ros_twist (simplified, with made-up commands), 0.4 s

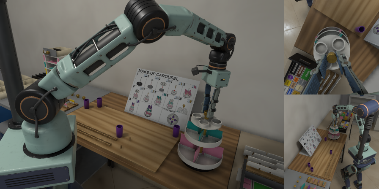R 629 69 257, -1 0 -100, 0 100 0, 28. Base. Camera 159 -562 639, 25 88 -40, 97 -26 5

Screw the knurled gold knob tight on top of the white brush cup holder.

twist: {linear: {x: 0.000, y: 0.005, z: -0.001}, angular: {x: -0.01, y: 0.00, z: -2.05}}
gripper: {position: 0.001}
cmd_vel: {linear: {x: 0.000, y: 0.000}, angular: {z: 0.000}}
